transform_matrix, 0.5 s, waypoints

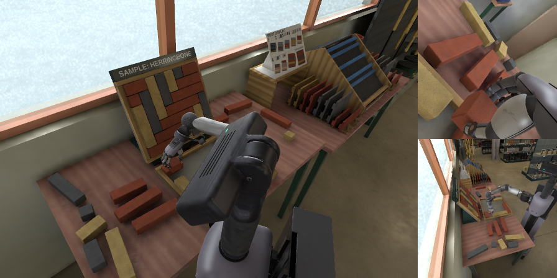R 378 -399 920, 0 0 -100, 50 86 0, 42, tips 14 12 105, 18 67 105, 4 67 105, -10 66 102. Base. Camera 56 273 1720, 19 -73 -66, -95 -30 6
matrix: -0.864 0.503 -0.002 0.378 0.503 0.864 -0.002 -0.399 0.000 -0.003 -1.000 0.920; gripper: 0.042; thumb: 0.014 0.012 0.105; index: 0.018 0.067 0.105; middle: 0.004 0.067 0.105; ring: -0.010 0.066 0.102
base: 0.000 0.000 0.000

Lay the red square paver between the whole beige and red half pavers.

matrix: -0.877 0.481 0.010 0.373 0.481 0.877 -0.006 -0.400 -0.011 0.000 -1.000 0.899; gripper: 0.027; thumb: 0.014 0.051 0.091; index: 0.017 0.043 0.099; middle: 0.004 0.054 0.102; ring: -0.010 0.060 0.101
